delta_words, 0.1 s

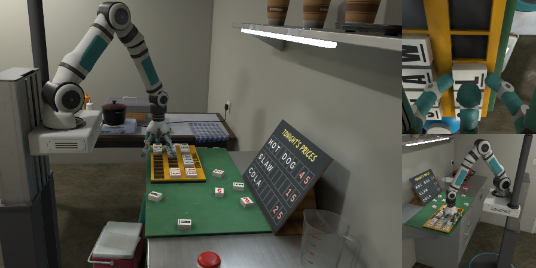R -175 604 1512, 0 100 0, -71 0 71, 96, tips 0 -119 127, 112 -36 129, 17 23 148, 13 -17 93, -26 -9 147. Base. Camera 653, 2 32 95, 100 -5 0

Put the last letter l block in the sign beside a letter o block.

R right 0 open 2t500501500i500500500m506508500r500501500l493498500
